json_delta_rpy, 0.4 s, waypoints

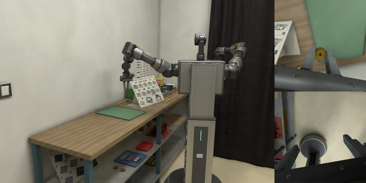R 567 -273 257, 0 0 -100, 0 -100 0, 110. L 163 639 208, 0 1 -100, -65 76 1, 25. Base. Camera -1874 295 612, 97 12 -20, 12 -99 0

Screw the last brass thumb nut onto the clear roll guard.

{"right": {"position": {"x": 0.5, "y": 0.1, "z": -0.2}}, "left": {"position": {"x": 131.1, "y": -61.5, "z": 88.3}, "rotation": {"roll": -0.6, "pitch": 0.2, "yaw": -13.1}, "grip": 0.00}, "base": {"forward": -0.3, "left": 0.0, "turn_left": 0.0}}
